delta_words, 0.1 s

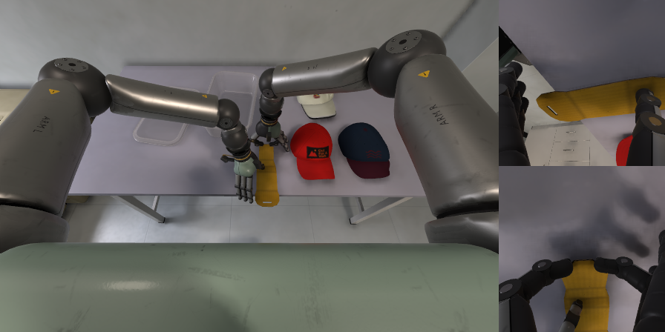R 70 640 467, 0 100 1, 100 0 -1, 22, tips 0 -19 129, 23 89 140, 0 21 130, -23 88 140. L 18 643 301, 26 95 -18, 44 5 90, 126, tips 0 75 146, 23 -74 147, 0 -74 147, -23 -74 147. Base. Head 0 60. Camera 1413, 0 87 50, 100 0 0

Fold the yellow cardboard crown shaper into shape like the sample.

R up 12 near 4 tipaway 0 close 15t500503499i500502499m500497499r500502499 L left 1 down 3 near 1 tipnear 1 tipleft 1t500497501 B500500500
